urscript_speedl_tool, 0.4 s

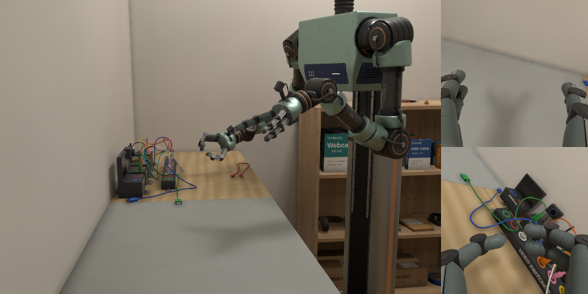R -69 312 1693, -77 26 -58, -59 -64 49, 22, tips 0 -20 130, 12 19 131, -12 19 130. L 85 157 1159, -83 41 -38, -41 0 91, 126, tips 0 75 145, 12 -74 147, -12 -74 147. Base. Camera 1228, 0 17 99, 100 1 0

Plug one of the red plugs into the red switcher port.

speedl(in_tool([0.020, -0.023, -0.040, 0.75, 0.21, -1.10]), a=5) # right
rq_move(209) # right
set_thumb([0.000, 0.000, 0.000]) # right
set_index([0.000, 0.000, 0.000]) # right
set_middle([0.000, 0.000, 0.000]) # right
speedl(in_tool([0.000, 0.001, 0.001, 0.00, 0.00, 0.00]), a=5) # left
rq_move(0) # left
set_thumb([0.000, 0.000, 0.000]) # left
set_index([0.000, 0.000, 0.000]) # left
set_middle([0.000, 0.000, 0.000]) # left
set_base([0.000, 0.000, 0.000])
